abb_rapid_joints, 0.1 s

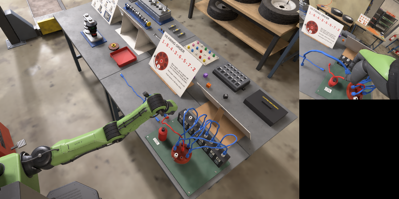R joints 103 92 52 -112 -13, 60 -784 1156, 9 12 -99, 18 -98 -10, 4, tips 16 34 124, 16 59 126, 7 45 62, -11 44 55. Torso joints 590. Base. Camera -458 -469 2113, 53 -24 -81, -40 -92 0
MoveAbsJ [102.8,91.5,52.0,-112.3,-12.8], vmax, fine, tool0;
g_MoveTo 3.6;
Set_thumb [15.5,33.6,124.1];
Set_index [15.5,59.2,125.6];
Set_middle [7.0,45.3,61.5];
Set_ring [-10.7,43.8,55.3];
Set_torso [590.2];
Set_base [0.0,0.0,0.0];

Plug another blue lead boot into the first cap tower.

MoveAbsJ [102.8,91.4,51.9,-112.3,-12.7], vmax, fine, tool0;
g_MoveTo 0.0;
Set_thumb [17.8,52.6,117.1];
Set_index [19.6,39.3,117.5];
Set_middle [6.9,45.2,61.6];
Set_ring [-10.7,43.8,55.4];
Set_base [0.7,0.0,0.0];
